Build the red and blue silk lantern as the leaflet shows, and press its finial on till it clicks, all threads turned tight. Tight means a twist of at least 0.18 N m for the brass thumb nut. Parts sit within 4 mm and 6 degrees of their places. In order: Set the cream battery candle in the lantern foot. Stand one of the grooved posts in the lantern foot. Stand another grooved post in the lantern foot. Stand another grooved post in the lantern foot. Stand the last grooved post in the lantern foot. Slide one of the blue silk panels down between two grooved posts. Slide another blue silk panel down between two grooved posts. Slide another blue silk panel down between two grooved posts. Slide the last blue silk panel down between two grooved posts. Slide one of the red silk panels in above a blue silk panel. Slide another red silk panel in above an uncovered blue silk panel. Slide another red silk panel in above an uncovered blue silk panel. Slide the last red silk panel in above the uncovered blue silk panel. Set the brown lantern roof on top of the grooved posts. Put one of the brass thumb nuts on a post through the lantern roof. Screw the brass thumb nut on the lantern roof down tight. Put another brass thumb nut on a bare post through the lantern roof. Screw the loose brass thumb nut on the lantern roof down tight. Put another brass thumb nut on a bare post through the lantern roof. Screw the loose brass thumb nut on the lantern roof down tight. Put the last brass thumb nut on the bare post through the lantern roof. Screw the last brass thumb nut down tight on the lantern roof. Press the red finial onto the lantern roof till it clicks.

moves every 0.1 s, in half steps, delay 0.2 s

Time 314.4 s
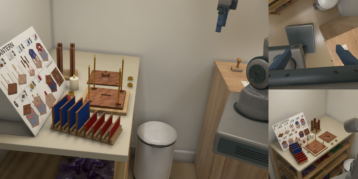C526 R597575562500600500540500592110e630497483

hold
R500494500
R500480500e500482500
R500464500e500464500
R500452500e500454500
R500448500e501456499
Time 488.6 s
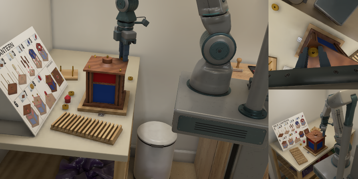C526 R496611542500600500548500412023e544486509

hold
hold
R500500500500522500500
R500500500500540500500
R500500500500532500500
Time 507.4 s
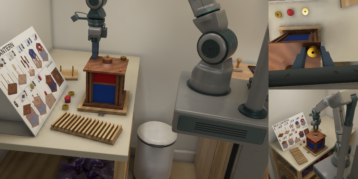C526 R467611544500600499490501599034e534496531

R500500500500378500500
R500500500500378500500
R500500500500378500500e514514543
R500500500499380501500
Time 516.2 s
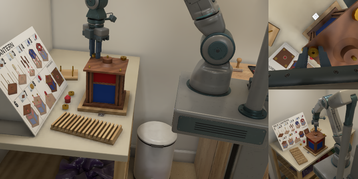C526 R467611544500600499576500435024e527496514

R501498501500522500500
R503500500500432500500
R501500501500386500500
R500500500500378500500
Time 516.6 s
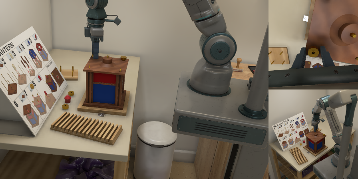C526 R467611544500600500525500403034e525497509

R499500499500378500500
R500500500500378500500
R500500500500378500500e514498538
R500500500500378500500
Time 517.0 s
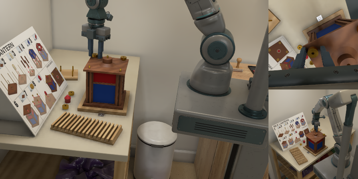C526 R467611544500600500594500466034e528496515

R500500500500378500500
R500500500500378500500
R500500500499380499500
R500500500499380499500
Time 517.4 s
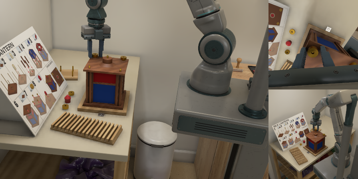C526 R467611544500600500585500553034e531495522

R500502500500378500500
R501500499500378500500
R501500499500378500500
R500500500499378501500
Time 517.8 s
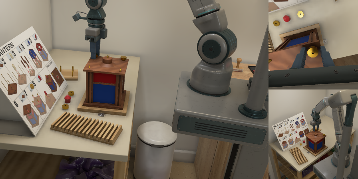C526 R467611544500600499512501599034e533496529

R500500500499378501500e516510542
R501500501500378500500
R499500501500378500500
R499500499500380500500
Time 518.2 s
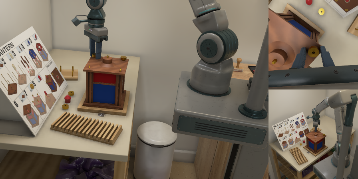C526 R467611544500600499430501571034e535498536

R500500500500380500500
R503500500500378500500
R500500500499378501500
R500500500499386501500
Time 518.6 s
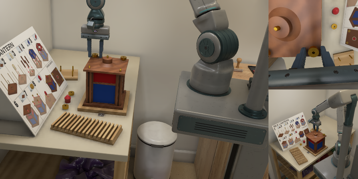C526 R467611544501600500401501490034e538500544

R500500500500428500500e510516531
R500502500500474500500
hold
hold
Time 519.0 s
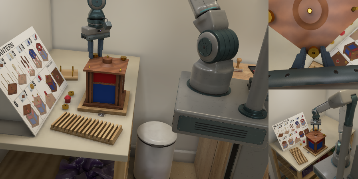C526 R467611544500600500427500432034e540504552

R500500500500546500465
R500500500500592500500
R500498500500612500500
R503498500500614500500
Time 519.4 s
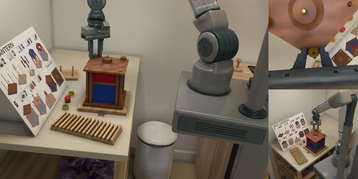C526 R467611544500600499414500448024e540504551

R501498501501614499500
R501498501501608499500
R501498501500582500500
R501498501500554500500
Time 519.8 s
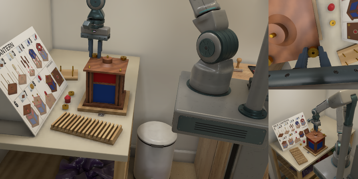C526 R467611544500600499402500518024e537500543

R501498501500540500500
R501498501500538500500
R501498501499538499500
R501498501499542499500
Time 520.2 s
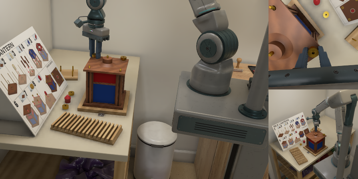C526 R467611544500600499421500561024e536498538

R501498501501568499500
R501498501501590499500
R501498501500578500500
R501498501500554500500
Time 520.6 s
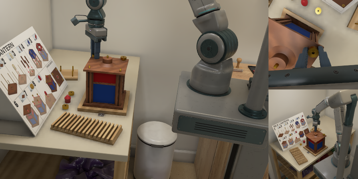C526 R467611544500600499449501586024e535497535

R501498501500540500500
R501498501500538500500
R501498501500538500500
R501498501499542499500
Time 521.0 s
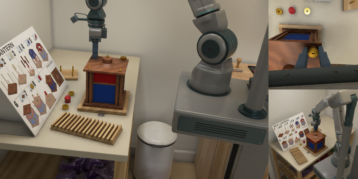C526 R467611544500600499496501600024e533497531

R501498501499566499500e495498490
R501498501500596500500
R501498501500610500500
R501498501500608500500
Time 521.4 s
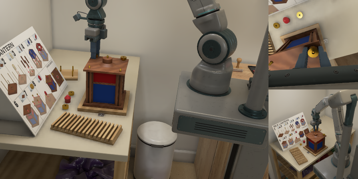C526 R467611544500600499537501593024e532496528

R501498501500582500500
R501498501500554500500
R501498501500540500500
R501498501500538500500
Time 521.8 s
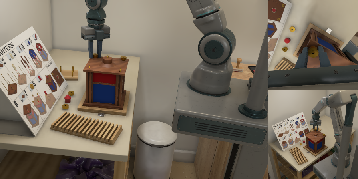C526 R467611544500600499585501552024e530496523

R501498501500536500500
R501498501500542500500
R501498501500568500500
R501498501500596500500
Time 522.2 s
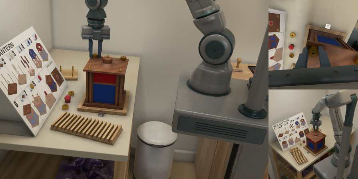C526 R467611544500600499597500522024e530496521

R501498501500610500500
R501498501500612500500e491502478
R501498501500612500500
R501498501500608500500
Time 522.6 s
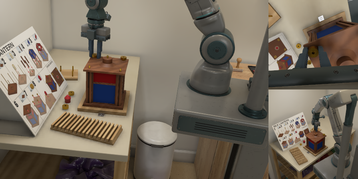C526 R467611544500600499589500454024e528496516

R501498501501582499500
R501498501501554499500
R500500500500476500500
R500500500499458501500
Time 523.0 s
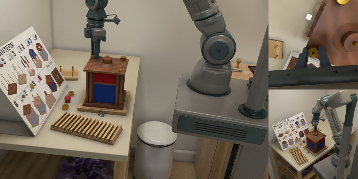C526 R467611544500600500541500409024e526496511

hold
hold
hold
R501500501500526500500
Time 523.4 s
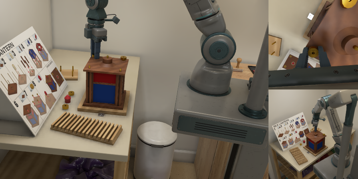C526 R467611544500600499554500416023e526496512

R501500501500550500500
R500500500500540500500
R500500500500518500500
hold
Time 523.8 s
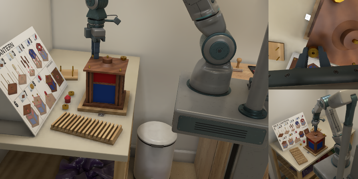C526 R467611544499600499536499407023e525496511

hold
R500500500500502500522
hold
hold
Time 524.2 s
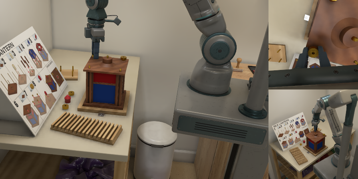C526 R467611544499600499533499406023e525496510

hold
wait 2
R500480500
R499460499500498500500
R492448488500478500500
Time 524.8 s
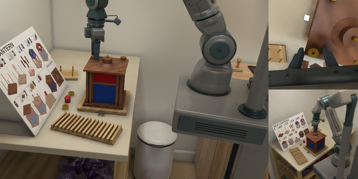C526 R467611544499600499532499405045e525496510

R483450474500454500500
R473466464500434500500
R470488459500424500500
R469502457500420500500
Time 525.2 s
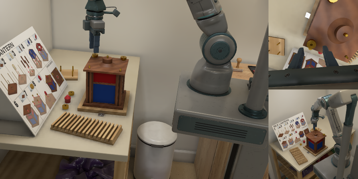C526 R465602541499600499547500412045e530493509

R468506455500420500500
R468510455500420500500
R468514455500420500500
R470518456500420500500
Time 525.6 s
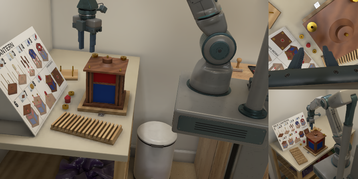C526 R458601532500600499588500452045e528494509

R470522456500420500500
R468530455500420500500
R467538456499420501500
R470558456500420500500
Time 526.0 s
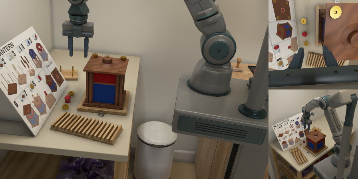C526 R453604523500600499600500502045e524497509

R470578459500422500500e450544516
R473602461500430500500
R478618468499442501500
R486618479499464501500
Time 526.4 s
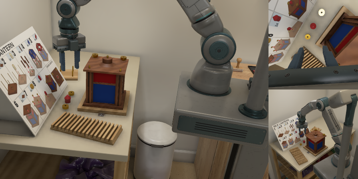C526 R446617513501600500577500564045e515505511

R494606492500484500500
R500578500
R500548500
R500522500
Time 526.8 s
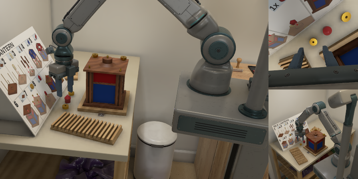C526 R442641508501600499555500583045e503518512

hold
hold
hold
hold
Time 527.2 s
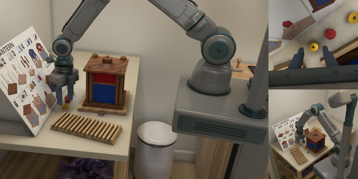C526 R442648508501600499555500583045e500523512

R500514500
R501530499
R501536499
R500530500
R500518500
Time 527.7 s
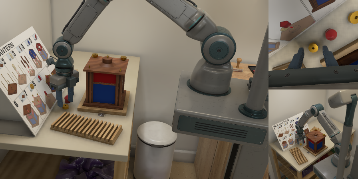C526 R442651508501600499555500583045e498524512

hold
hold
R500500500501500501460
R500500500500500500460
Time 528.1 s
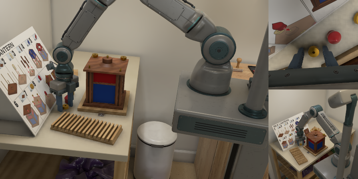C526 R442655508501600499555500583045e497527512

R500500500500500500462
hold
hold
hold
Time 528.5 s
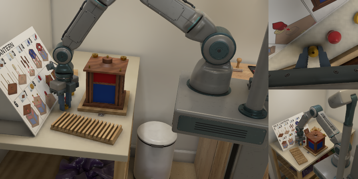C526 R442655508501600499555500583023e497527512

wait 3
R500480500
R500458500
R501430501
R503408500500498500500
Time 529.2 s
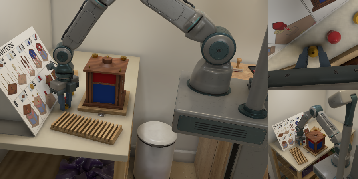C526 R442654508501600500555500583023e497526512

R506386500500490500500
R514378499500478500500
R527378503499458499500e572430520
R540384504500440497500e576434524
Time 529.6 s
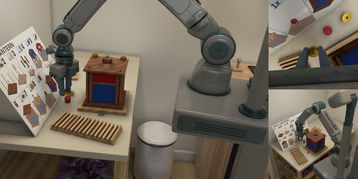C526 R443635508500600500553500585023e506514512

R547402505501428499500
R547424502500424500500
R547452502499424499500
R548472504500424497500
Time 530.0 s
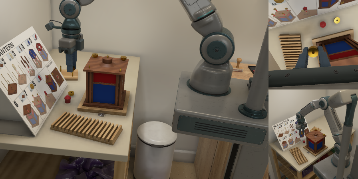C526 R449613509500600500522500597023e521500516

R548486504501422499500
R550490502500422500500
R548490504500422500500
R548490504500424500500
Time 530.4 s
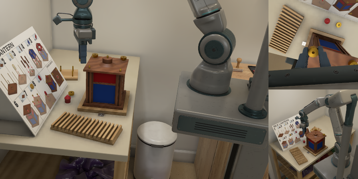C526 R461603509501600500459500591023e532494519

R548492504500424500500
R548492504500422500500
R548492504501422499500
R548492504501422499500
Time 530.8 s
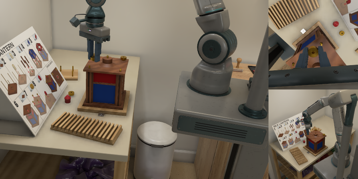C526 R471601510500600500417500555023e541490520

R550494502501422499500
R550496502499422499500e541488503
R548500504499424499500
R547504505500424500500
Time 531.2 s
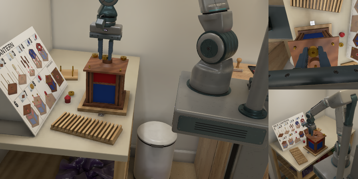C526 R481600511500600501400500501023e550486520

R545516501500428500500
R540526501501436499500
R524534503501460499500
R510534501500484500500
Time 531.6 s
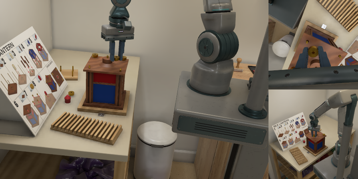C526 R490600512499600501412500453023e557484520

R501522499
hold
hold
hold
